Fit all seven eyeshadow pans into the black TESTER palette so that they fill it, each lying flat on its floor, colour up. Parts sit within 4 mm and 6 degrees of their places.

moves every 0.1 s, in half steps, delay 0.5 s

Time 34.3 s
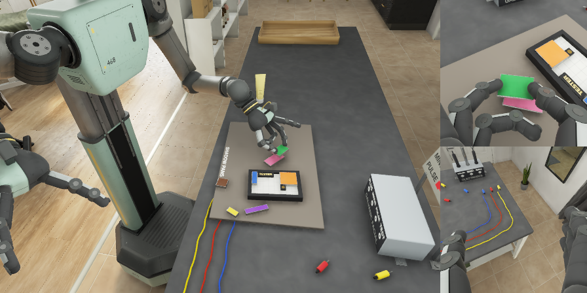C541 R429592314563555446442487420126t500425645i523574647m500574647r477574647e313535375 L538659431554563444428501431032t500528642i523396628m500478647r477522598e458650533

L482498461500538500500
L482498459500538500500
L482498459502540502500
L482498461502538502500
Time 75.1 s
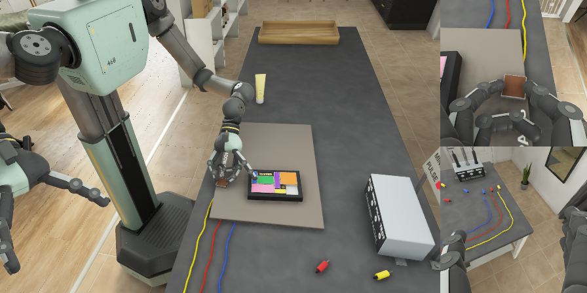C541 R429592314563555446442487420126t500425645i523574647m500574647r477574647e313535375 L491668406481561423403501525023t500522645i523396628m500480646r477522598e472643526

Lm500504500
Lm500506498
Lm500510496
Lm500513495
Lm500514495
Lm500516494
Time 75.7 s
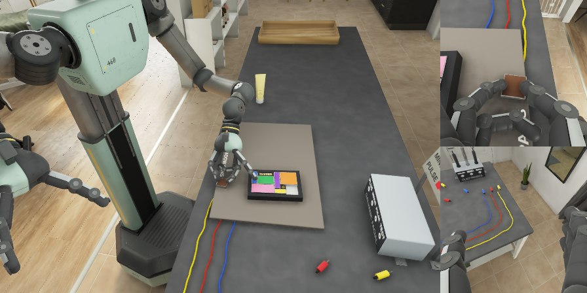C541 R429592314563555446442487420126t500425645i523574647m500574647r477574647e313535375 L491668406481561423403501525015t500516646i523396628m500483648r477522598e472643526

hold
hold
L498494502
L500484500
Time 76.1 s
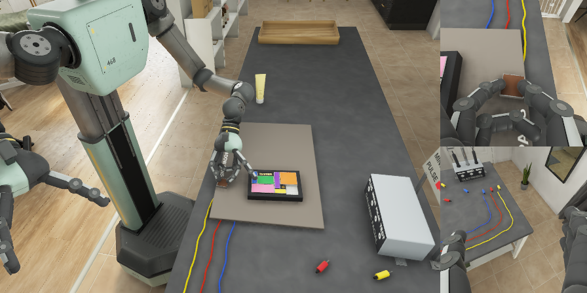C541 R429592314563555446442487420126t500425645i523574647m500574647r477574647e313535375 L491668406481561423403501525015t500514647i523396628m500482648r477522598e472643526

L512470497500498500500
L526460497500496500500
L552462491500494498500
L575470486502492498500
L591482481502490500500
L599492479502488500500
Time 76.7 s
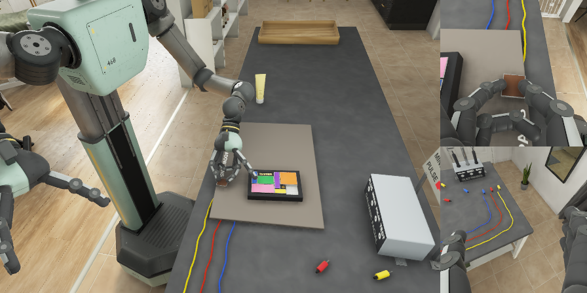C541 R429592314563555446442487420126t500425645i523574647m500574647r477574647e313535375 L491667406481561423403501525015t500515647i523396628m500483648r477522598e473643525

L601498478504488500500
L599496479504488500500
L599498481502488498500
L599498481502488498500
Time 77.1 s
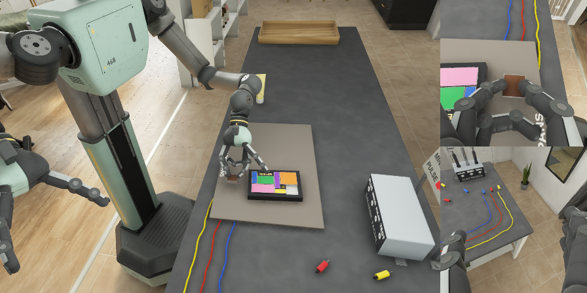C541 R429592315563555446442487420126t500425645i523574647m500574647r477574647e313535375 L501659404485562423402501520015t500516647i523396628m500483648r477522598e479638521

L581502484502490500500
L561504489502492498500
L534504494502494498500
L516502501
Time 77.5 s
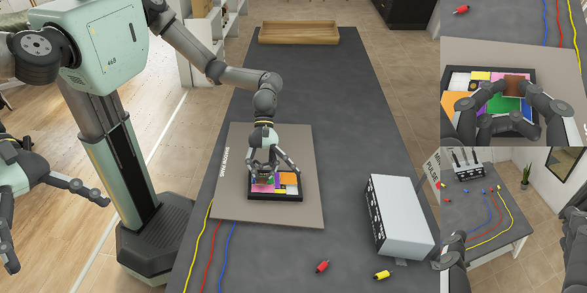C541 R429592314563555446442487420126t500425645i523574647m500574647r477574647e313535375 L523659398491564424401500512015t500516647i523396628m500483648r477522598e488628512

hold
L498498504
hold
hold
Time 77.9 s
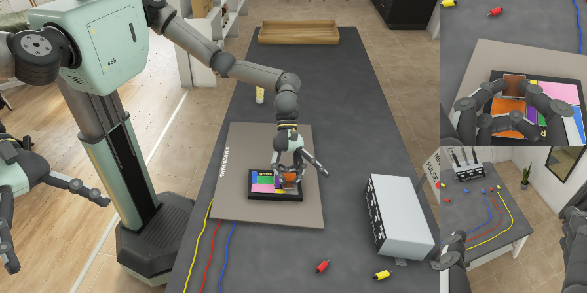C541 R429592314563555446442487420126t500425645i523574647m500574647r477574647e313535375 L543660393497565424400501505015t500516647i523396628m500483648r477522598e495615503

L498498502502502500500
L498498502502504502500
L498496500506506502500
L498498500508506502500
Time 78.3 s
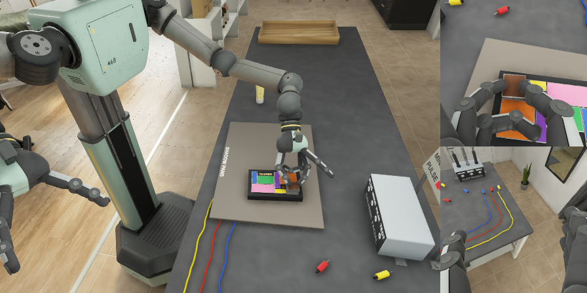C541 R429592315563555446442487420126t500425645i523574647m500574647r477574647e313535375 L544660393498565424400501504015t500516647i523396628m500483648r477522598e495615503

L500498500506506502500
L498502504504504502500
L498504504
L498508504
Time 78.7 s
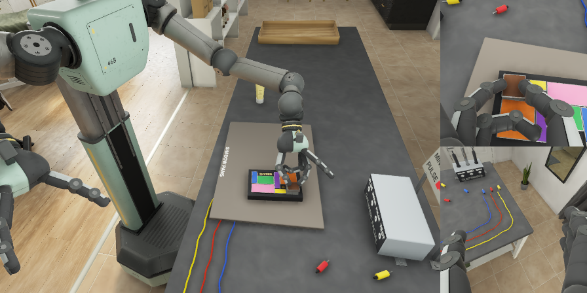C541 R429592314563555446442487420126t500425645i523574647m500574647r477574647e313535375 L544660393496567426400500506015t500516647i523396628m500483648r477522598e496614502

L498508504500500500500
L498508502
L498504502
hold
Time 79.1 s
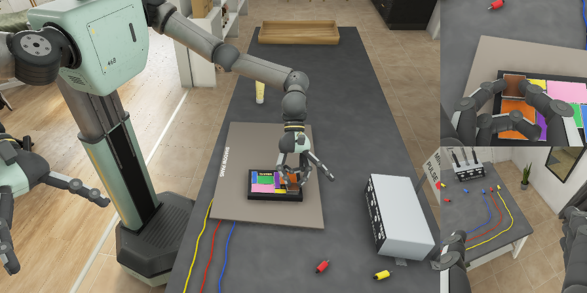C541 R429592314563555446442487420126t500425645i523574647m500574647r477574647e313535375 L544661393492570429400499509015t500516647i523396628m500483648r477522598e497608498

hold
L498498504
hold
hold
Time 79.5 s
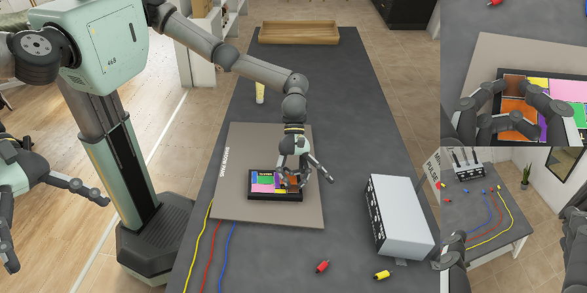C541 R429592315563555446442487420126t500425645i523574647m500574647r477574647e313535375 L544663392492570429400499510015t500516647i523396628m500483648r477522598e497607497

Lt500513499m500497500
Lt500513498m500495500
Lt500511497m500493501
Lt500505499m500497500
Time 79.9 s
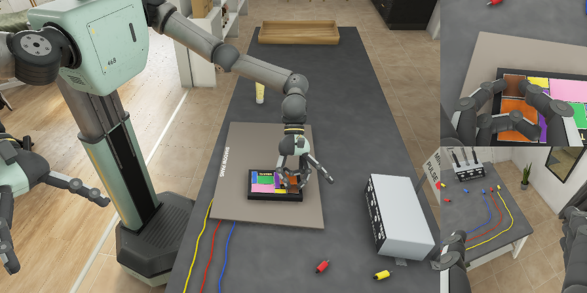C541 R429592314563555446442487420126t500425645i523574647m500574647r477574647e313535375 L544663393492570429400499510015t500516647i523396628m500483648r477522598e497607497

Lt500497500
Lt500494500m500502499
Lt500494500
hold
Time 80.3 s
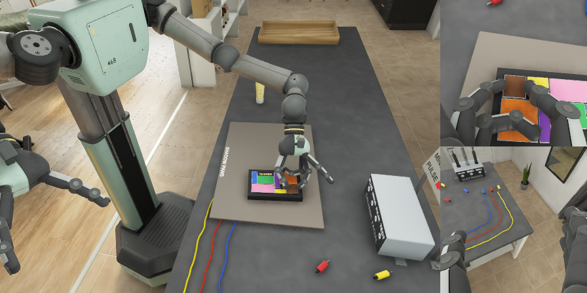C541 R429592314563555446442487420126t500425645i523574647m500574647r477574647e313535375 L544663393492570429400499510028t500526646i523396628m500480647r477522598e497608497

Lt500497500
hold
hold
hold
